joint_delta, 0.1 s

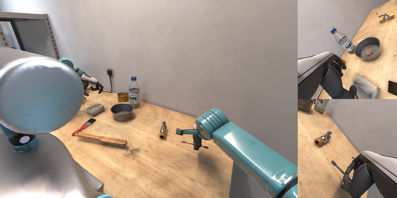R joints 120 65 -99 119 -107 62 -136, 539 -250 68, 2 1 -100, 96 27 2, 0, tips 18 37 106, 19 54 109, 7 45 63. L joints 111 75 -77 98 95 -73 0, 546 384 137, 0 0 -100, -91 42 0, 36, tips 15 -12 112, 15 -82 113, 6 -44 74. Torso joints 195. Camera 75 -318 501, 75 48 -45, 54 -84 0

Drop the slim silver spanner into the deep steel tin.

R521459511489518519514500t500504499i501495496m500500500 L500500500500500500500499t500500499i500500499m500500499
